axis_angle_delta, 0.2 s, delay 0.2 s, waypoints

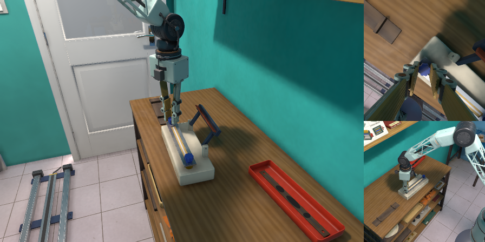R 760 264 108, 0 0 -100, 51 -86 0, 27. Camera 540 -580 613, 25 82 -52, 95 -31 -2

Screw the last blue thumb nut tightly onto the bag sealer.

position: 0.0 0.0 0.0; rotation: -0.01 0.01 1.00 0.2; gripper: 3.8
